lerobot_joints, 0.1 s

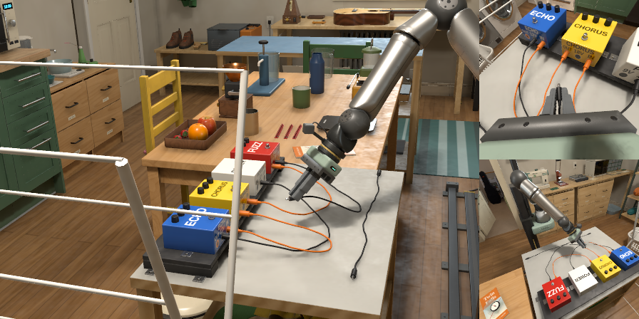R joints 127 41 53 122 41 -10 -80, 169 -548 95, 39 -56 -73, -82 -57 -1, 10. Torso joints 487. Base. Camera 1487 -242 712, -88 -30 -36, -31 95 -4
{"j1.pos": 127.2, "j2.pos": 41.2, "j3.pos": 52.7, "j4.pos": 122.0, "j5.pos": 40.8, "j6.pos": -10.1, "j7.pos": -80.3, "grip.pos": 9, "t1.pos": 486.7, "forward.pos": 0.0, "left.pos": 0.0, "turn_left.pos": 0.0}

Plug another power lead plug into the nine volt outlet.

{"j1.pos": 128.1, "j2.pos": 40.4, "j3.pos": 50.1, "j4.pos": 120.5, "j5.pos": 45.2, "j6.pos": -15.0, "j7.pos": -76.5, "grip.pos": 0, "t1.pos": 486.6, "forward.pos": 0.0, "left.pos": 0.0, "turn_left.pos": 0.0}
